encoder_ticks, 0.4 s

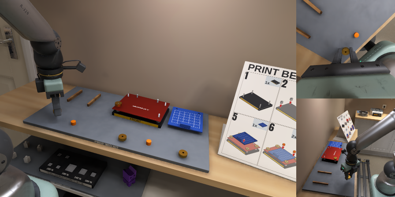R joints 12 -7 20 141 3 44 53, 316 46 905, 1 0 -100, -73 -68 -1, 24. Torso joints 424. Camera -142 -354 1261, 87 18 -46, 25 -96 9
2186,1973,2281,3654,2086,2554,2651,24,424

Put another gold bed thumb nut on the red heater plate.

2187,1956,2222,3552,2077,2680,2425,1,424
